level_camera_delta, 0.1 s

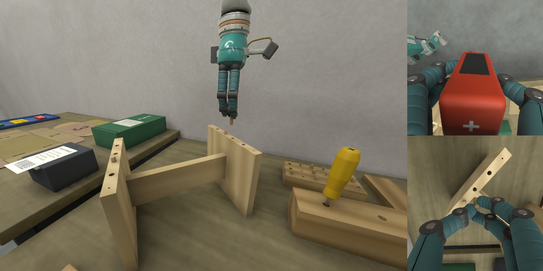R 61 72 332, 1 100 -6, -35 -5 -94, 0, tips 0 -6 145, 12 10 146, -12 1 145. L -527 -65 -33, -1 100 -2, -84 1 54, 35, tips 0 25 144, 12 -27 146, -12 -27 146. Base. Head 0 22. Camera 1069, 0 38 93, 100 0 0

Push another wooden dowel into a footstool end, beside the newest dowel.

R501502499500499499500t500511495i500488495m500494497 L500499500500500500485t500456474i500540480m500538483 B500500500
